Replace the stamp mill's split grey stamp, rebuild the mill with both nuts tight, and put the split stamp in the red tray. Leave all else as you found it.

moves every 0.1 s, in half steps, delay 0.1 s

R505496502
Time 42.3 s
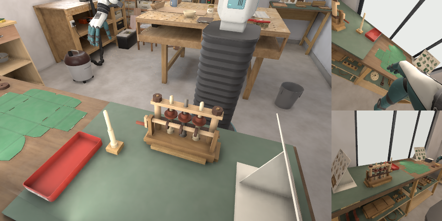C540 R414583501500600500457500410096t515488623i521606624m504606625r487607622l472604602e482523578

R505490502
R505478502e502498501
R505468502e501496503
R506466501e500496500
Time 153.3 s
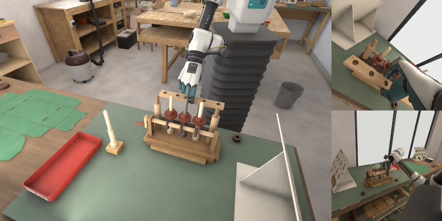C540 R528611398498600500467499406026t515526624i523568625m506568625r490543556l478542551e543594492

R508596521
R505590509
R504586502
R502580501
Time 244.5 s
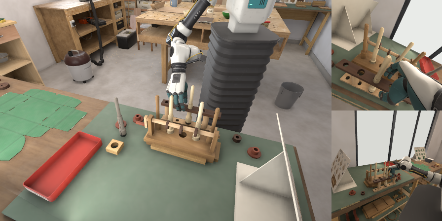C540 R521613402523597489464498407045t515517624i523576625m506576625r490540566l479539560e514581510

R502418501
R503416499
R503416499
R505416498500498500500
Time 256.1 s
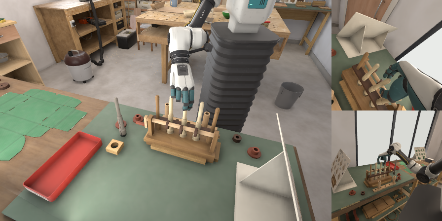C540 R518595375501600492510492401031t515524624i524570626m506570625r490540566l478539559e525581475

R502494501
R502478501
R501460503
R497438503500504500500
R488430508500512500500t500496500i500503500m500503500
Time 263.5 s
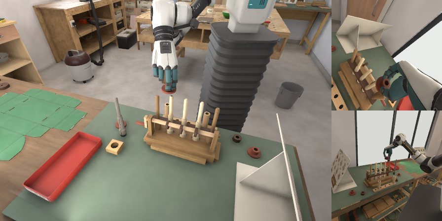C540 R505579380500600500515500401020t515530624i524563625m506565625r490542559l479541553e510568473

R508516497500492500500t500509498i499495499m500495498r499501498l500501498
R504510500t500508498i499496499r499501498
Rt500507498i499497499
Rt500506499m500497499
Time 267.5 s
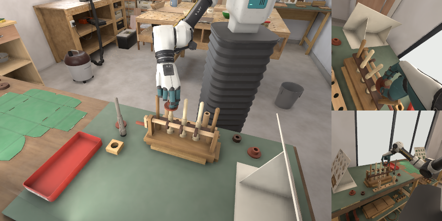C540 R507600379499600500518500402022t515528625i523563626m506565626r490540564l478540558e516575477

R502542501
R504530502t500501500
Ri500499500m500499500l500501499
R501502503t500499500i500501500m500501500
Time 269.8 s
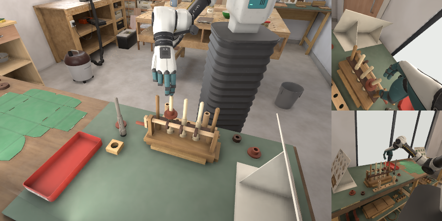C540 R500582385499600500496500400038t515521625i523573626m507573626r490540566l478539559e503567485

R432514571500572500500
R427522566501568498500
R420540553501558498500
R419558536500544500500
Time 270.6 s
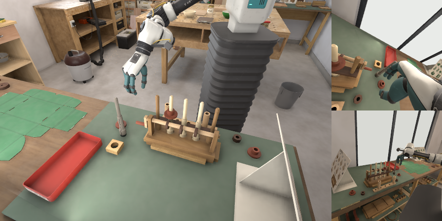C540 R467604402501600500437500423038t515521625i523573626m506573626r490540566l478539559e495560502

R427594492
R432592492
R442588492
R455578493
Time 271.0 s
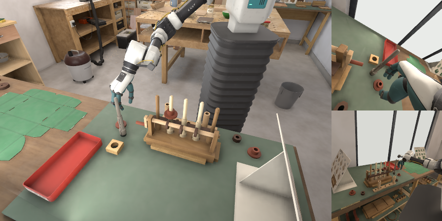C540 R454621401501600500436500423038t515521625i523573626m506573626r490540566l478539559e503569493

R474562495
R491544496
R501522498
hold
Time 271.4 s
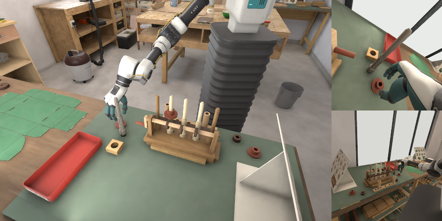C540 R449633400500600500436500423038t515521625i523573626m506573626r490540566l478539559e508572486

hold
hold
hold
R503512499
R501528498
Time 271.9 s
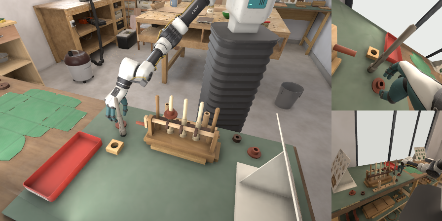C540 R449634400500600500436500423038t515521625i523573626m506573626r490540566l478539559e509573486

R501534498
R502530501t500506500i500493500m500494500
R504516502
R503504503500500500500i500493500m500494500
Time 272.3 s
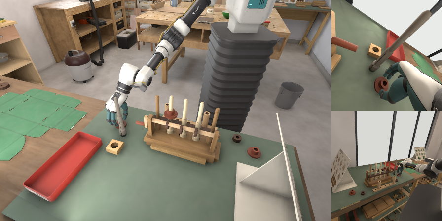C540 R449641400500600500436500423032t515523625i523570626m506571626r490540566l478539559e512574482

Rt500505500i500496500m500495500
Rt500504499i500496499m500497499
Rt500503500i500499500
Rt500504499i500496499m500498499
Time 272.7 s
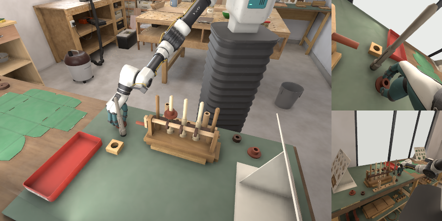C540 R449641400500600500436500423023t515528624i524564626m506565625r490540566l478539559e511574482

Rt501508498i500495499m500496499r500500497l501501498
hold
Rt501508498i499494499m500495499r500500497l501501497
Ri499495499r500500497
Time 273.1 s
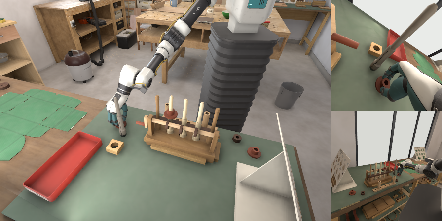C540 R449641400500600500436500423021t515529624i524563626m507565625r490540563l479540557e512574482

Rt500506499m499496499l500500498
Rt500505499i499497499m499497499r500500497l500500498
Rt500504499m500498499r500501498l500500498
R502486501t500503499i500498499m500499499
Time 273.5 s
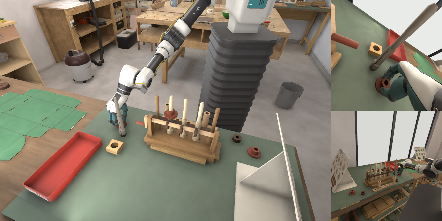C540 R449641400500600500436500423021t515528624i524563626m506564625r490540560l479540555e511574482

R502468501r500501501l500500501
R506444501t500503500i500499500m500499500r500500502
R512424503t501506499i499498500m500498500
R527414503t501509498i499496499m500496499r499500500
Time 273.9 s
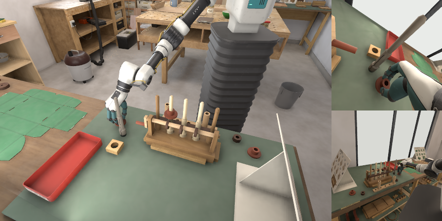C540 R449632400500600500436500423022t515528625i524563626m506565626r490541561l478540555e508572487

R549410504t501507498r499501498l500501498
R568410504
R576410505t500504499i500497499m500497499
R581410505m500498499r500500501l501499501
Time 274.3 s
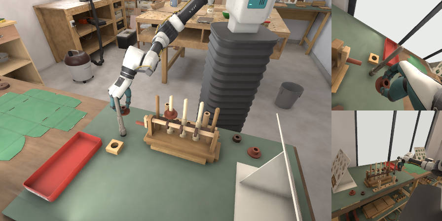C540 R460615400499600500436499423021t515528624i524563626m506564625r490542559l478541554e501568497

R581410505
R582410503
R582408503501498498500t501506499
R582412497503492499500t501507498i499496499m500497499
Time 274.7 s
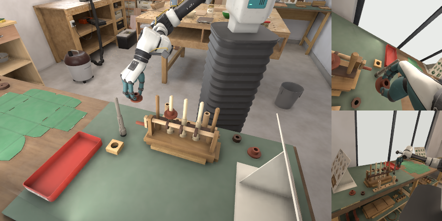C540 R474600401499600499436499423021t515528624i524563625m506564625r490541561l479540555e496561501

R587418486503484499500r500500499l500500499
R592430468501472498500t501507499
R594444454501458498500t501508499m500496499r500501498
R593458442500444500500t501510498i499495499m500495499r500501498l500501498
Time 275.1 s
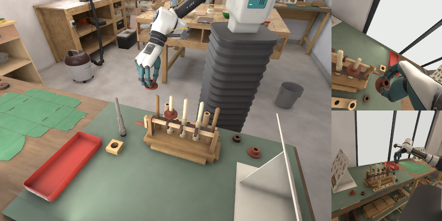C540 R491585397500600500447500415021t515528624i524563625m506564625r490541560l478540554e501567492

R591470433500436500500t501509498m500496499r500501498
R583478429500434500500t500506499i499496499m500497499
R577482433500436500500t500505499i500497499m500498499r500500501l501500500
R569486443500444500500t500504499l501499502
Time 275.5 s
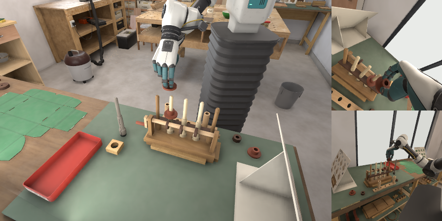C540 R508580384500600500488500401021t515528625i524563626m506564626r490542558l478541552e516574474

R557490455498454499500t500504499i500498499r500499503
R540500469498468499500t500503499r500499503l500499503
R522514484500482500500m500499500r500499503
R511516494l500500502
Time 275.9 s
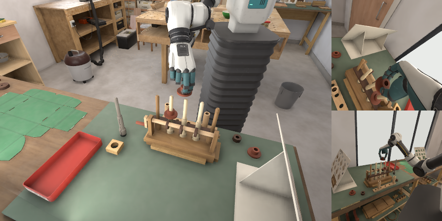C540 R518579375500600500516500401022t515527624i524563625m506564625r490541561l478540555e523574465

R506508501t501505499m500498499r500500502
R503500503497500501500t501507499r500500501
Ri499497500m500497499r500500499l501500499
Rt501507499r500500498
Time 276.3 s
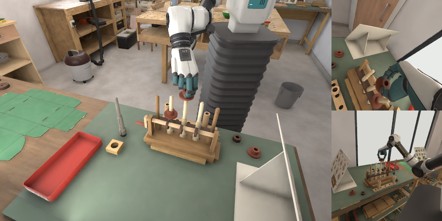C540 R519582375500600500518500402021t515528624i524563625m507564625r490541563l478540556e524575465

R502496501r500501497l500500498
Rt500505499
Rt500504499i500497499m500498499r499500500
Rt500503499r500499501l501500501
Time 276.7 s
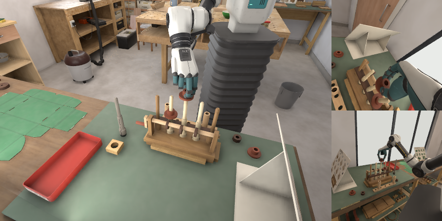C540 R519582375500600500518500402021t516528625i524563626m507564626r490542560l478540555e524574465

Ri500498499r500499502l501500502
Rt500503500r500500502
Rm500499500r500500502l500500502
R503500499r500500502
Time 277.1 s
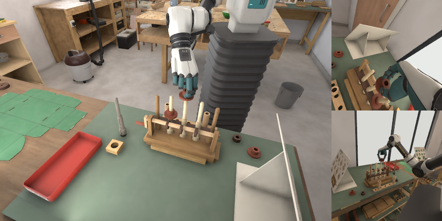C540 R519582375500600500518500402022t515527625i524563626m507564625r490541562l479540556e524574465

R503506497t500503499
R505512498499500497500
R504514500l501499501
R504514502r500500501
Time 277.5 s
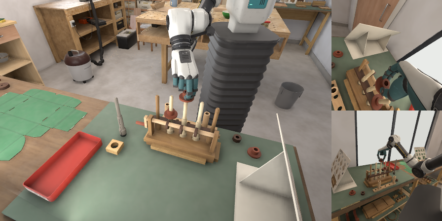C540 R519584374501600500518499402022t515527625i524563626m507564626r490541564l478540558e525575466

R503512503
R503508503
hold
hold
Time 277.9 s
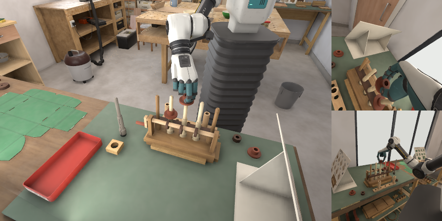C540 R519587374501600500518499402022t515527625i524563625m507564626r490541565l479539558e525576467

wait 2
R502514501
R502534501
R503554503
R503562503
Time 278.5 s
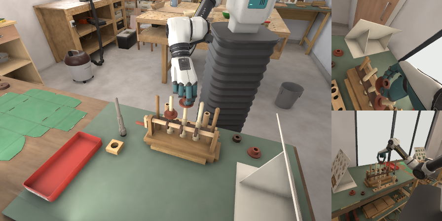C540 R519591374501600500518499402022t515527625i524563625m507564626r490541565l479539558e526578469

R503562503
R501558503
R502542501
R503528503t500502500i500499500
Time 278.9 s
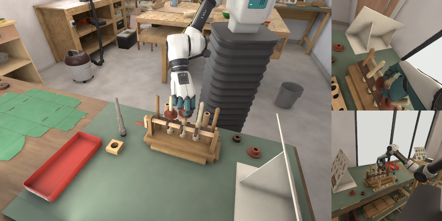C540 R519604374501600500518499402022t515527625i524563625m507564626r490541565l479539558e528581472

R504510502t500501500m500499500
R501502503t500499500i500501500m500501500
Rt500497500i500503500m500504500
Rt500495500i500506500m500506500
